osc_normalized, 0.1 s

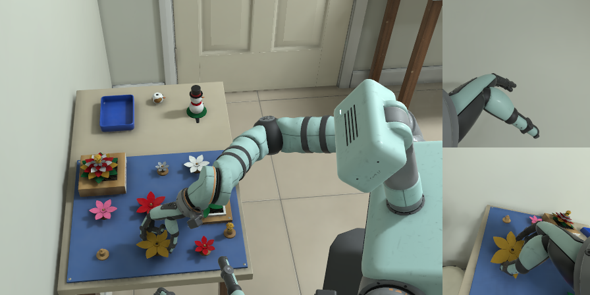R 596 73 833, 8 43 -90, 99 -15 1, 32, tips 13 8 104, 13 69 105, 5 37 59. L 410 364 1248, 77 -62 14, -59 -79 -18, 81, tips 13 10 103, 18 -89 104, 3 -90 105. Camera 280 731 1917, 17 -66 -73, -96 -26 1

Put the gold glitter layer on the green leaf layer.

[-0.018, -0.044, 0.065, -0.015, 0.004, 0.000, 0.56, 0.000, 0.000, 0.000, 0.000, 0.000, 0.000, 0.000, 0.000, 0.000, 0.000, 0.000, 0.000, 0.000, 0.000, 0.000, -1.00, 0.000, 0.000, 0.000, 0.000, 0.000, 0.000, 0.000, 0.000, 0.000]
